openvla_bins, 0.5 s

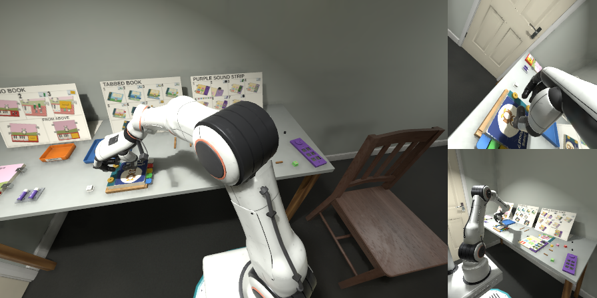R -426 86 693, -21 62 76, -95 5 -31, 11, tips 24 43 154, 25 90 157, 9 62 105, -14 57 94, -30 55 85. Base. Camera 639, 0 -71 -70

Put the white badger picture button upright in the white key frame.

59 144 122 111 148 102 20 128 128 128 128 128 128 128 128 128 128 128 128 128 128 128 128 128 128
